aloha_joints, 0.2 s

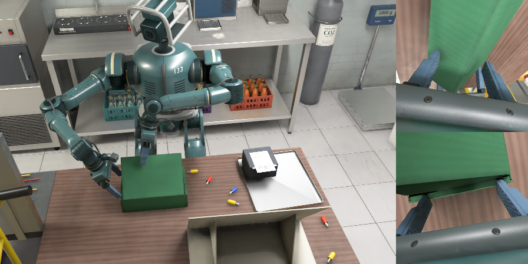R joints 82 47 -82 83 -71 77 121, 523 -183 84, -2 48 -88, 100 5 0, 100. L joints 105 9 -94 91 -90 73 -2, 472 -84 171, 29 -24 -93, 96 11 27, 66. Torso joints 368. Base. Camera 1486 67 1132, -77 4 -64, 6 100 0
[1.840, 0.160, -1.632, 1.586, -1.568, 1.269, -0.032, 0.60, 1.439, 0.817, -1.426, 1.452, -1.244, 1.342, 2.110, 0.91, 0.368, 0.000, 0.000, 0.000]

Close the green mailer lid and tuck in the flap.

[1.810, 0.157, -1.659, 1.565, -1.604, 1.241, -0.045, 0.60, 1.429, 0.814, -1.433, 1.457, -1.255, 1.327, 2.112, 0.91, 0.368, 0.000, 0.000, 0.000]
